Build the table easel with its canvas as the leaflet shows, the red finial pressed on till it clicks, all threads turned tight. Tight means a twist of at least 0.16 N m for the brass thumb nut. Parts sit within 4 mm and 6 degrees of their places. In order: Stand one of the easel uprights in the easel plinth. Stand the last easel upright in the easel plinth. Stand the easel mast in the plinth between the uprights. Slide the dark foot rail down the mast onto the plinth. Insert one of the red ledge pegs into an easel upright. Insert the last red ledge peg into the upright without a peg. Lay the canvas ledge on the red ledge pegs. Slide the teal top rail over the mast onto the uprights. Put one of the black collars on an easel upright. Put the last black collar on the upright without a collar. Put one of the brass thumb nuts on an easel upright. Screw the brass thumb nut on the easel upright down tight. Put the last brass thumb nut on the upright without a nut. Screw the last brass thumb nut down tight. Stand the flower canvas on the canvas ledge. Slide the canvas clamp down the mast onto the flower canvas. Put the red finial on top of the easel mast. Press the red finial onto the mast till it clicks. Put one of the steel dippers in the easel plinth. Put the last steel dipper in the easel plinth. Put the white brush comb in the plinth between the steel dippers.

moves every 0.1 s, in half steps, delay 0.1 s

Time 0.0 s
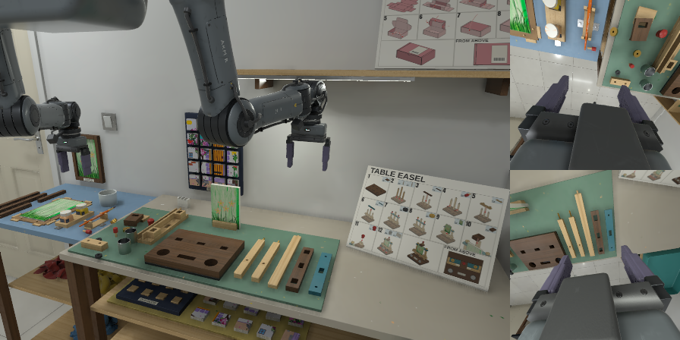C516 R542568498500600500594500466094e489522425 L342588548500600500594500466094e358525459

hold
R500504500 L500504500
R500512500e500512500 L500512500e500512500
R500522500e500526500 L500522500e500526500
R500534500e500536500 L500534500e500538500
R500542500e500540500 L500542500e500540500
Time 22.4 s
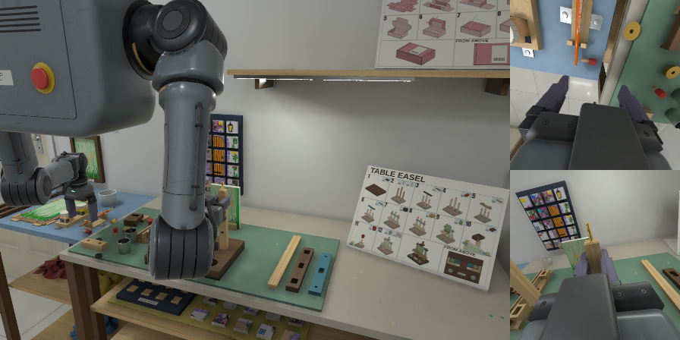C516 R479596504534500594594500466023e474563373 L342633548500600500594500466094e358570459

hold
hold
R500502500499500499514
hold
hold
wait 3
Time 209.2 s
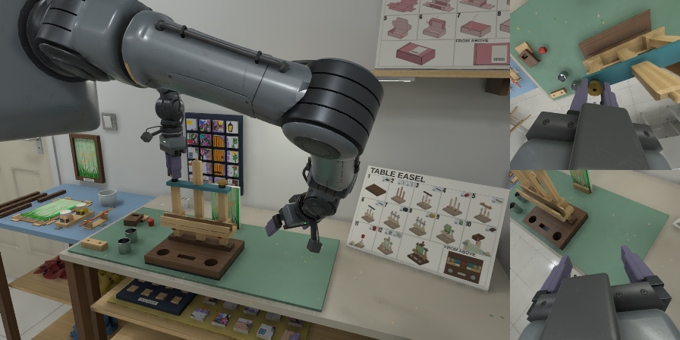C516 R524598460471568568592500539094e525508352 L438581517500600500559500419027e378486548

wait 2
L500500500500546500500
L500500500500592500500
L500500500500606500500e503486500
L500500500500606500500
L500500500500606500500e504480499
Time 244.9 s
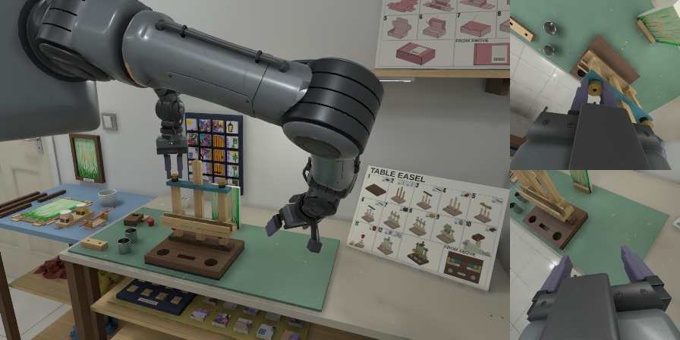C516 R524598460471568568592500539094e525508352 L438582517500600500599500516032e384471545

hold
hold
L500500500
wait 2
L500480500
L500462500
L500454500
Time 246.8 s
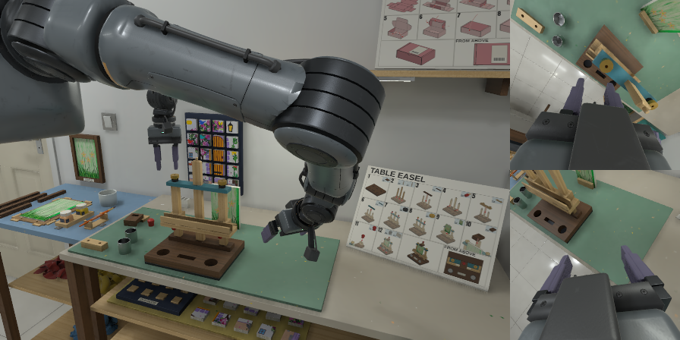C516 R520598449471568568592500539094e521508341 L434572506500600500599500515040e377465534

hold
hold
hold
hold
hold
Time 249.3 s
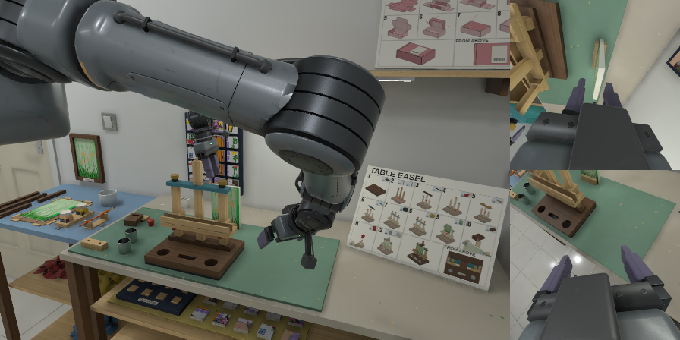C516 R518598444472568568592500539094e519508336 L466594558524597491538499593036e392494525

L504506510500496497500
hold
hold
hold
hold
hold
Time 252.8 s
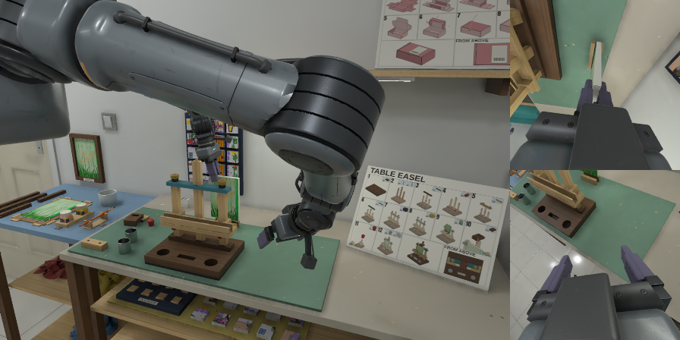C516 R518598444471568568592500539094e519508336 L467597560525597492535499594013e396499522

L418472508
L401480511497500500500
L398480511
L400480509
L398480511
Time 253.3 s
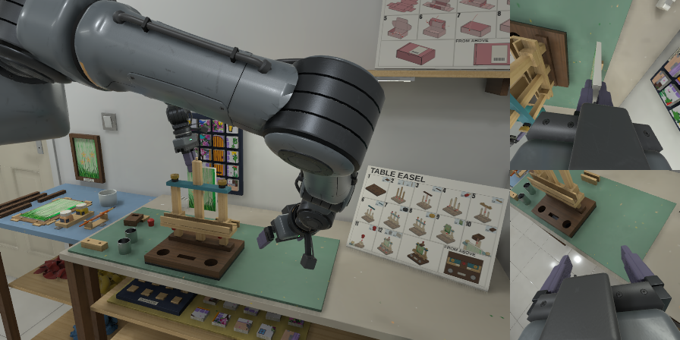C516 R518598444471568568592500539094e519508336 L443589563525597491535499594013e371490532

L397482509
L400480507
L400478495e405476493
L403476481
L412474460
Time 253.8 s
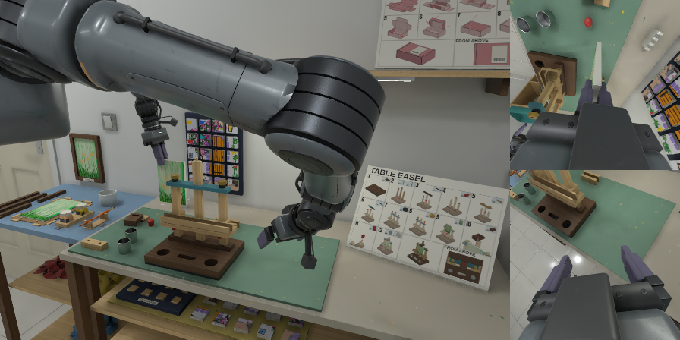C516 R518598444471568568592500539094e519508336 L415584563525597492535499594013e344484533

L424474440
L441474423
L457474411
L468474405
L475476401
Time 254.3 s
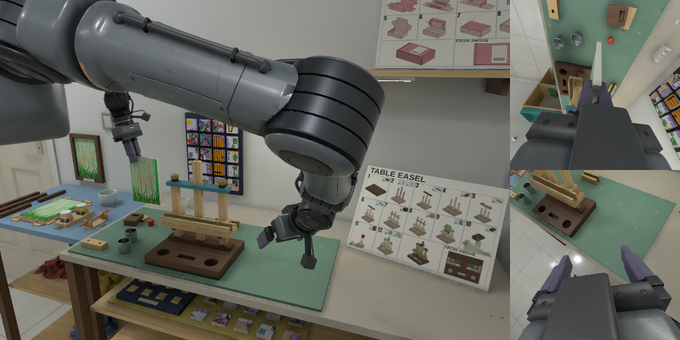C516 R518598444471568568592500539094e519508336 L397576544525597492535499594013e317483525

L491476400
L508478402
L539482414
L568486430e559476537
L588490452e593472546
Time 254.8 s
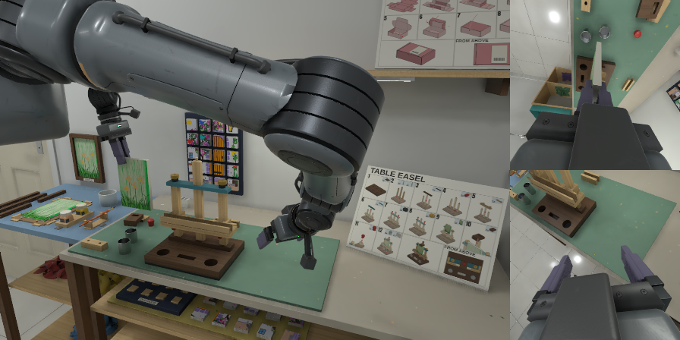C516 R518598444471568568592500539094e519508336 L400571518524597492535499594013e310484522

L596496469e609472544
L602500478
L605498484
L605498484
L600498482
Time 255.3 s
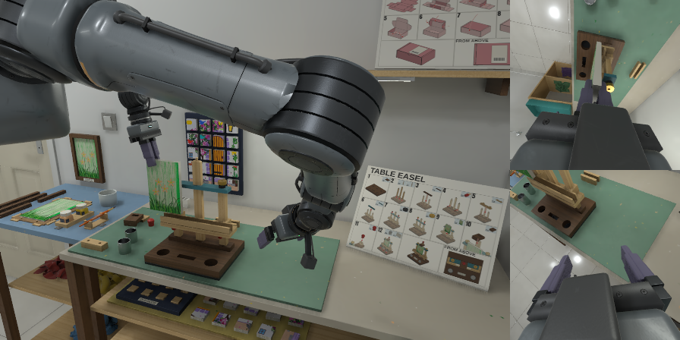C516 R518598444471568568592500539094e519508336 L428570510524597491535500594013e340478532

L591500483
L576500489e581492496
L550506493
L527512496
L510514499
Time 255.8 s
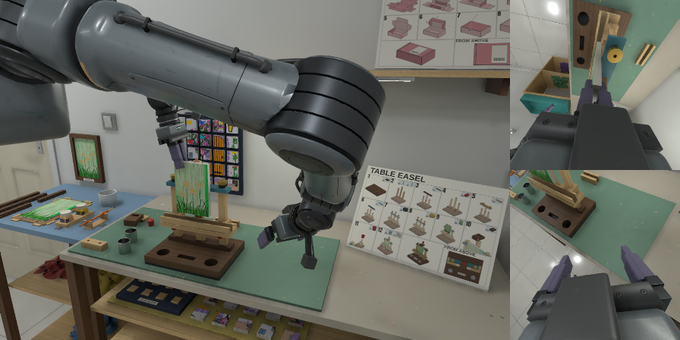C516 R518598444472568568592500539094e519508336 L448571506524597491535500594013e364476533

L503510500
hold
hold
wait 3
L497500500500500497500
L493502501500500494500
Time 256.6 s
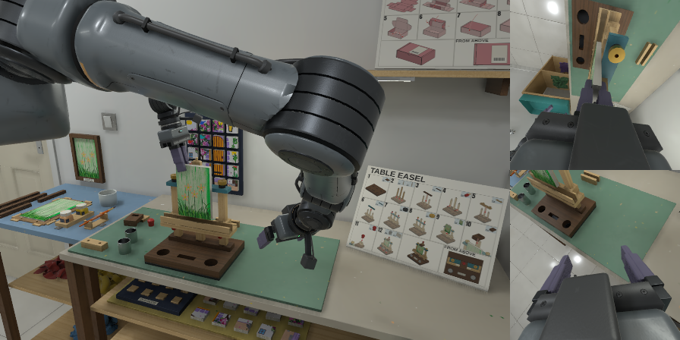C516 R518598444471568568592500539094e519508336 L449572506524597491535500594013e366477533

L492502500497500494500
L492502500499500496500
L497506500500500497500
L500510500
L500508500
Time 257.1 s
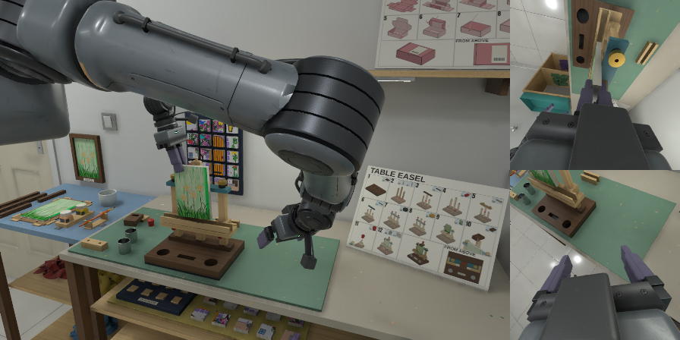C516 R518598444471568568592500539094e519508336 L447573506528595490535499594013e362479533

L500506500
L500504503
L501502504
L503500506
L503500506
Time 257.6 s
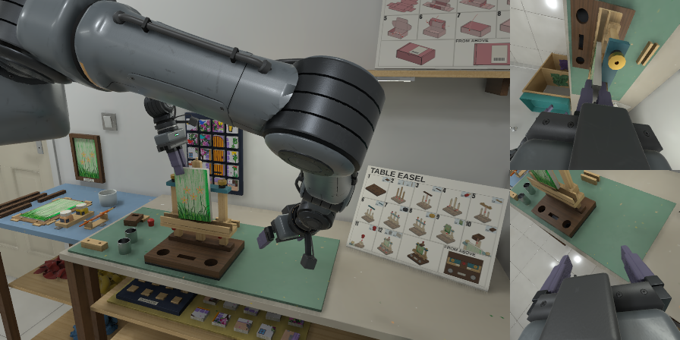C516 R518598444471568568592500539094e519508336 L447575506528595490535499594013e362480534

L501504504
L500508503
L500512503
L501510501
L501506501
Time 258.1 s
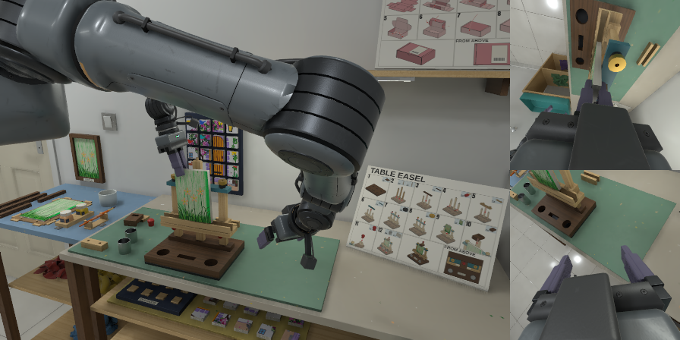C516 R518598444471568568592500539094e519508336 L447577507528595489535500594013e362481534

hold
hold
hold
L503504500501500501500
L506510497503500503500
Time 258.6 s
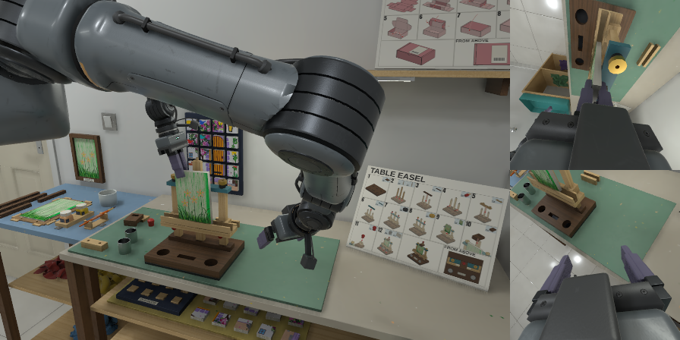C516 R518598444471568568592500539094e519508336 L447578507528595490535500594013e363481534

L507514496504500504500
L507514496504500504500
L504510499
L500506500
hold
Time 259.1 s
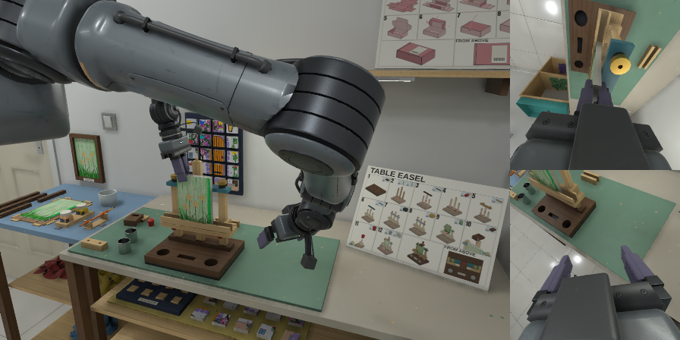C516 R518598444471568568592500539094e519508336 L449581506525597492535499594013e368482533

hold
L499504501500500500514
hold
hold
hold
L500498500
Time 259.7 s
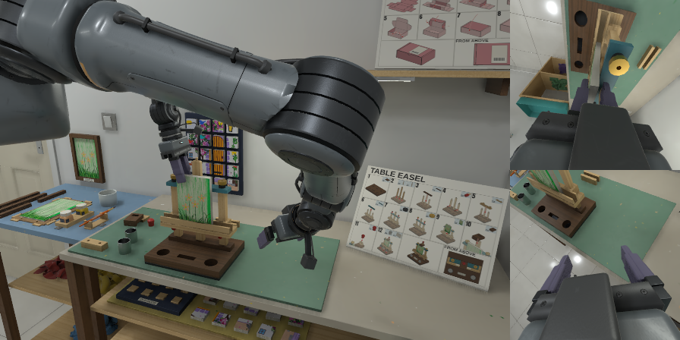C516 R518598444471568568592500539094e519508336 L449581506525597491535500594027e368482533

L500498500
hold
hold
hold
hold
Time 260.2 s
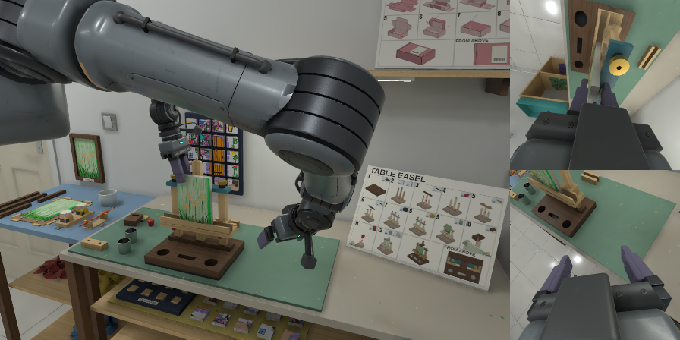C516 R518598444471568568592500539094e519508336 L449581506525596492535499594027e367482533

hold
hold
hold
hold
L492476503
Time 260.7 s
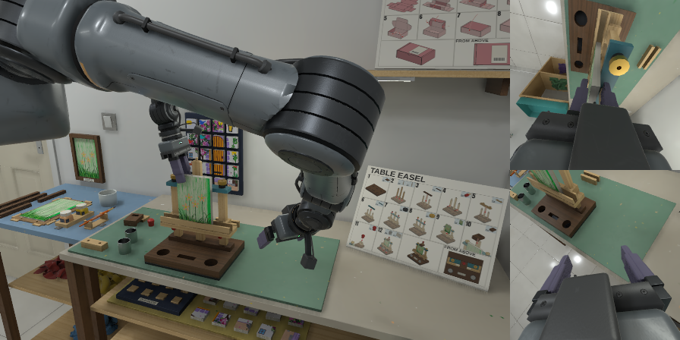C516 R518598444471568568592500539094e519508336 L449581506525596492535499594027e367482533

L483452508500500500540
L476454515499494501540
L472470522499486501540
L462484532499478504540
L449496542497470506540e448492501
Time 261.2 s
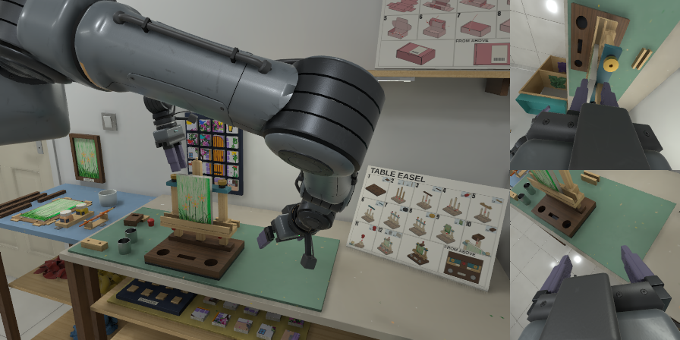C516 R518598444471568568592500539094e519508336 L444572510525597492530500595027e360478534

L440504551497464503533
L438510556499464504500
L443520548497468506500
L455524539497472503500
L463528534499470504500
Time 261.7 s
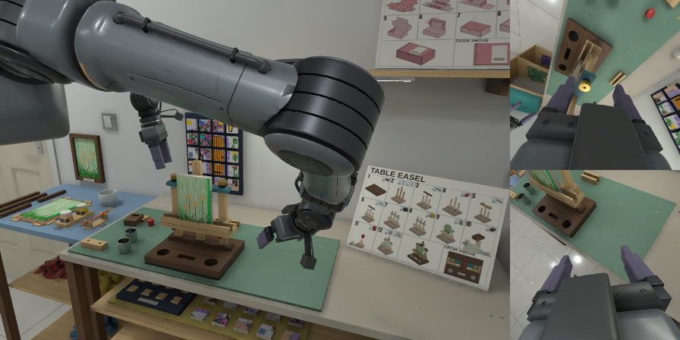C516 R518598444471568568592500539094e519508336 L428574523522597497499503600074e345479533

L467530530499468504500
L466540531499466504500
L459550535497464506500
L457554537496464504500e484516496
L457556537497464503500
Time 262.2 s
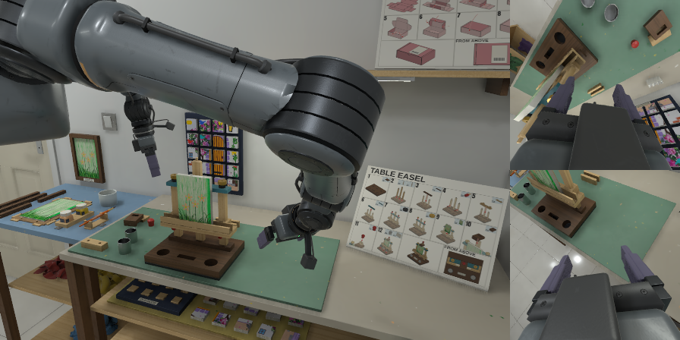C516 R518598444471568568592500539094e519508336 L418584532518598501467505594074e338484532

L457556537499464504500
L456556535497464506500
L456554538497462506500
L456554538499462504500
L457554537499464504500
